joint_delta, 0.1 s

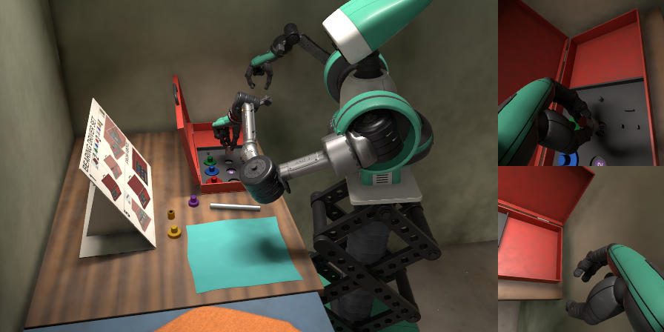R joints -23 57 60 137 67 -93 25, 361 -418 205, 0 -1 -100, 98 -18 0, 36, tips 15 21 125, 24 72 126, 6 72 125, -10 40 66, -21 40 59. L joints 70 6 -73 97 40 -76 37, 444 -174 78, 0 1 -100, -70 71 1, 10, tips 15 -33 124, 24 -58 125, 7 -58 125, -10 -43 56, -22 -41 51. Torso joints 220. Base. Camera 291 1181 810, 5 -86 -51, -100 -8 3

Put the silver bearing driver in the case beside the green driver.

R499499498500499502500500t500500500i500500500r500500499l500500500 L490503480487489527504490t502483494i498509497m499508496r500500500l500500500 T501 B500500500
